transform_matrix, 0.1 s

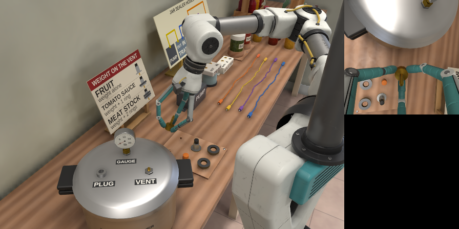R 433 -43 215, 15 29 -95, 99 -10 13, 21, tips 0 -17 198, 14 8 198, -14 9 198. Camera -148 408 822, 62 -49 -61, -62 -78 0
matrix: 0.054 0.987 0.152 0.433 0.953 -0.096 0.286 -0.043 0.296 0.129 -0.946 0.215; gripper: 0.021; thumb: 0.000 -0.017 0.198; index: 0.014 0.008 0.198; middle: -0.014 0.009 0.198

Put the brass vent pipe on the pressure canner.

matrix: -0.408 0.910 0.076 0.401 0.888 0.376 0.265 0.010 0.212 0.175 -0.961 0.250; gripper: 0.006; thumb: 0.000 -0.008 0.195; index: 0.000 0.001 0.193; middle: 0.000 0.000 0.192
